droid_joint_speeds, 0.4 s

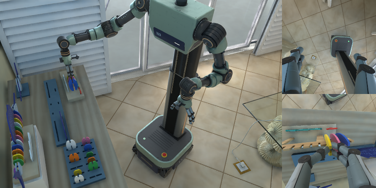R joints 23 40 60 48 -87 -87, 509 -523 195, 9 18 -98, 37 91 20, 0, tips 0 -6 144, 12 11 147, -12 11 147. L joints -27 12 138 11 -110 99, 260 258 220, 0 0 -100, 0 -100 0, 126, tips 0 75 145, 12 -74 147, -12 -74 147. Torso joints 918. Base. Camera 1145 730 1375, -52 -47 -72, -69 72 3

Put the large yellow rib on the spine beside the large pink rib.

[0.00, 0.00, 0.00, 0.00, 0.00, 0.00, 0.85, 0.000, -0.053, 0.011, 0.000, 0.038, 0.007, 0.000, 0.041, 0.003, 0.00, 0.00, 0.00, 0.00, 0.00, 0.00, 0.00, 0.000, 0.000, 0.000, 0.000, 0.000, 0.000, 0.000, 0.000, 0.000, 0.000, 0.000, 0.000, 0.000]
